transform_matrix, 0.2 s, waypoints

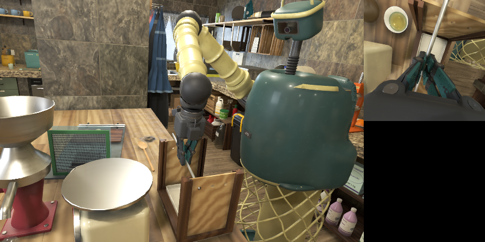R 560 229 213, 1 -16 -99, -100 -8 0, 7. Base. Camera 744 831 557, -25 -91 -34, -97 24 8
matrix: 0.077 -0.997 0.012 0.560 -0.984 -0.078 -0.163 0.229 0.163 0.001 -0.987 0.213; gripper: 0.007
base: 0.000 0.000 0.000

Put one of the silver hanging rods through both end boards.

matrix: 0.077 -0.997 0.012 0.559 -0.984 -0.078 -0.163 0.245 0.163 0.001 -0.987 0.210; gripper: 0.000
